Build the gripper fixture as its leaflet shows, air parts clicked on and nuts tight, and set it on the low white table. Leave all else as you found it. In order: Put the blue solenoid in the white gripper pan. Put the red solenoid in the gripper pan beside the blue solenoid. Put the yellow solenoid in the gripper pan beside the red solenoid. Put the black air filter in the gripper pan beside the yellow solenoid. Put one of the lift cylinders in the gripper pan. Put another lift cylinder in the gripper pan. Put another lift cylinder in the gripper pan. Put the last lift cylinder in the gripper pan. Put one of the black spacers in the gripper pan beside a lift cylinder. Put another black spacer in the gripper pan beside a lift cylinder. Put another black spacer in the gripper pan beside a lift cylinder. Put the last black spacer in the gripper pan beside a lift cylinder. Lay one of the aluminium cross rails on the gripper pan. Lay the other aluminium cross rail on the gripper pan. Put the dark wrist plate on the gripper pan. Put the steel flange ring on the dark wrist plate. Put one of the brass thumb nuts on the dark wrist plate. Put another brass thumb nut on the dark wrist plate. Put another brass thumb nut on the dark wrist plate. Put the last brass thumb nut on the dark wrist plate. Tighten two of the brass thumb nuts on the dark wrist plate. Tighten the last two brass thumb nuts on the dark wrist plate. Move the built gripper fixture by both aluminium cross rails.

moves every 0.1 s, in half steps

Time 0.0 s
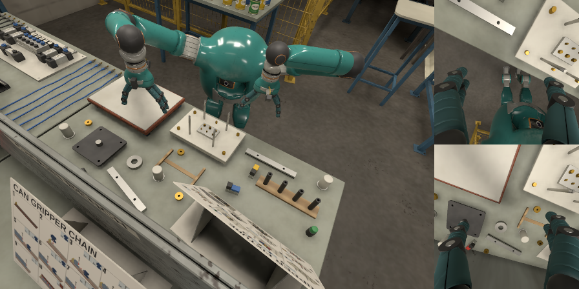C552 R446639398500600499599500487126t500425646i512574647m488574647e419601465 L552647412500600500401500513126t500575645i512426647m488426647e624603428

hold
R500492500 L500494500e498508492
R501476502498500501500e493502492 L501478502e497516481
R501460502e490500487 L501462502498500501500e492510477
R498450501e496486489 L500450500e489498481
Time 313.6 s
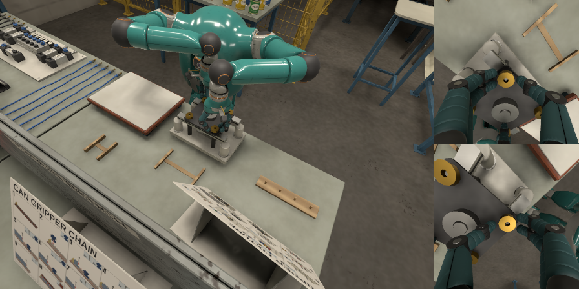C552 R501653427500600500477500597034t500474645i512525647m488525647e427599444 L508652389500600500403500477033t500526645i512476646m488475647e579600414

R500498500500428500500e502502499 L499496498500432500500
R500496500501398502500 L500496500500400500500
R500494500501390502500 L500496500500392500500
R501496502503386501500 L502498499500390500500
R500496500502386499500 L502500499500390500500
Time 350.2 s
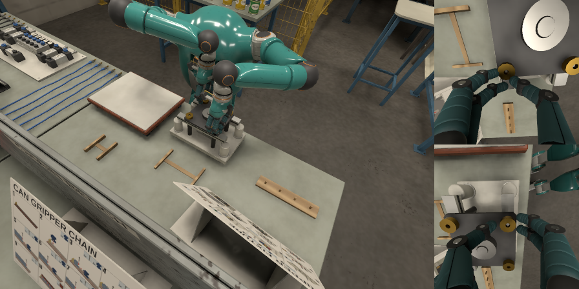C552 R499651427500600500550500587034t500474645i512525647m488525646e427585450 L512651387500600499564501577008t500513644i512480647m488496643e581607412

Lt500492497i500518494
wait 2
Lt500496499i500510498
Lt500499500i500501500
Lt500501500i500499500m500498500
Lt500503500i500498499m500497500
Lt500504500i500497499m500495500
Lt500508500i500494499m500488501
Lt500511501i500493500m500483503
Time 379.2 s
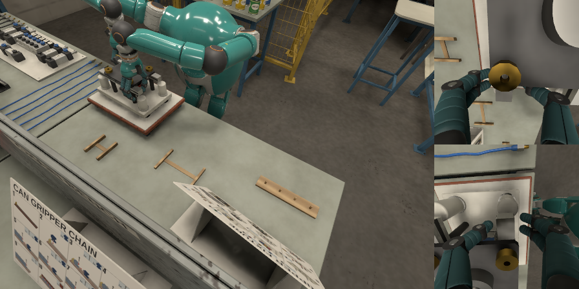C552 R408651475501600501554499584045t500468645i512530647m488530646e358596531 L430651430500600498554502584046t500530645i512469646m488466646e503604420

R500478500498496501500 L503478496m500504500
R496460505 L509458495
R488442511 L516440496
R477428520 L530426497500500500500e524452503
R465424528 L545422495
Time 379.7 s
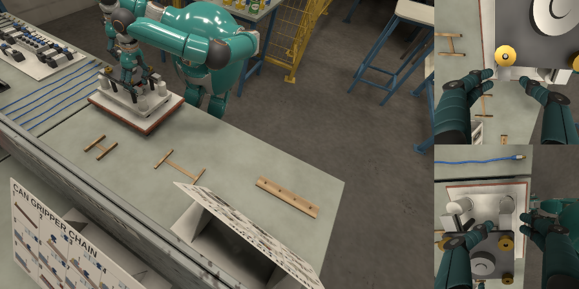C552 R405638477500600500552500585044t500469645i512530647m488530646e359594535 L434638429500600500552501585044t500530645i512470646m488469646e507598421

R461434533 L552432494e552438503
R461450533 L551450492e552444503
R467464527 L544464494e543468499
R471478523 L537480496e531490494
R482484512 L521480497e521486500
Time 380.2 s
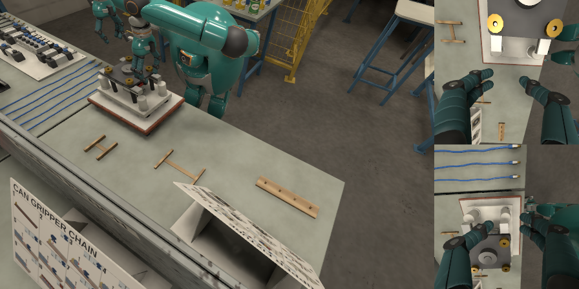C552 R396625485500600500552500585044t500469645i512530647m488530646e359594545 L447626427499600499552501585044t500530645i512470646m488469646e519587420

R490492508 L512490498e509494500
R496496505
L502500499
hold
hold
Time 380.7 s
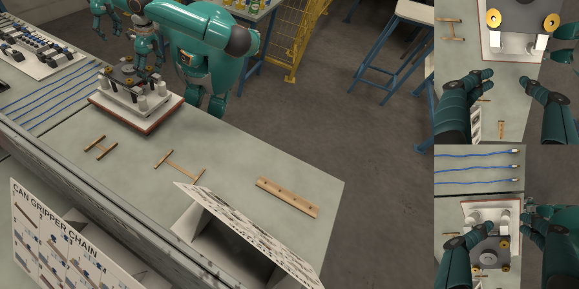C552 R394624486500600500552500585044t500469645i512530647m488530646e359594547 L448625427500600500553500585044t500530645i512470646m488469646e520586420

hold
hold
hold
hold
hold
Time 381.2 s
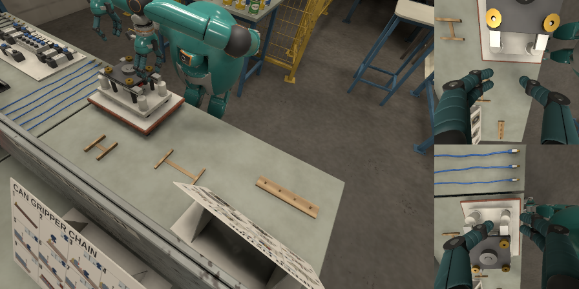C552 R394624486500600500552500585044t500469645i512530647m488530646e359594547 L448625427500600500552500585044t500530645i512470646m488469646e520586420

done
